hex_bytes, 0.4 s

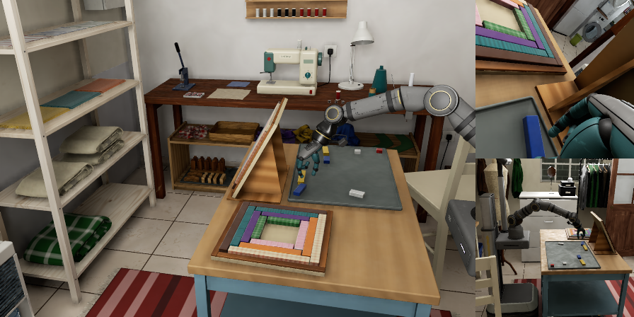R 220 632 1293, 5 100 2, -97 6 -22, 17, tips 12 19 104, 13 60 105, 6 36 63. Base. Camera 702, -1 40 92, 100 3 0

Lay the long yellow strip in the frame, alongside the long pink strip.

5137B686870C938B4ECB8800800800800800800800800800800800800
